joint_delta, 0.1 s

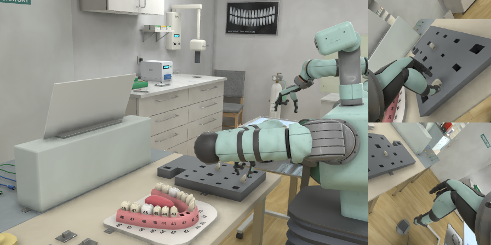R joints 76 136 -55 137 125 -59 39, 350 -370 246, -1 -1 -100, 99 11 -1, 48, tips 13 -2 104, 13 80 105, 5 37 62. L joints 84 30 -75 128 93 -134 157, 379 -7 66, 0 0 -100, -100 2 0, 18, tips 12 -18 104, 13 -60 105, 5 -37 62. Torso joints 218. Base. Camera -104 1231 556, 50 -84 -23, -86 -52 2

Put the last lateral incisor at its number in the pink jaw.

R500500499500500500499499t500500500i500500500m500500499 L481494490494469506490496t500495500i500505500m500500500 B500500500
